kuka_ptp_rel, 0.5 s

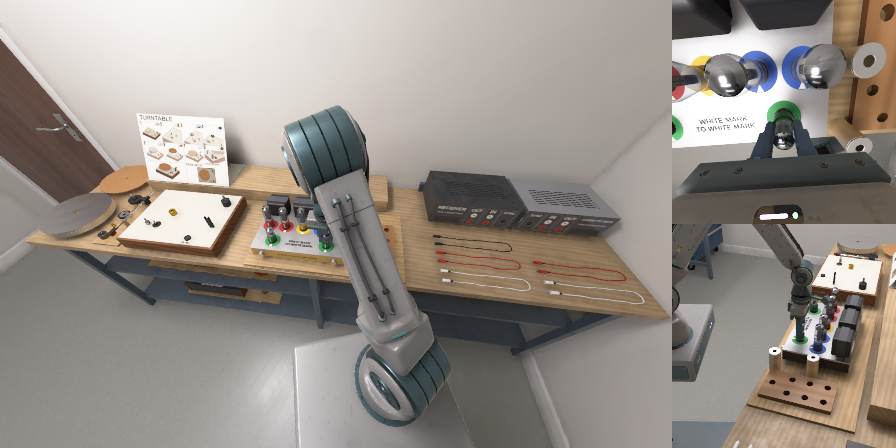R joints -30 33 -24 115 22 36 9, 509 86 112, 0 0 -100, -30 -96 0, 27. Torso joints 548. Base. Head -10 48. Camera 2 137 758, 66 -12 -74, -17 -99 0

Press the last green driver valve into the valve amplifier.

PTP_REL {A1 -0.07, A2 -0.05, A3 -0.09, A4 -0.13, A5 0.03, A6 0.12, A7 0.32}
GRIP(37.9)
SET_torso({t1 0.8})
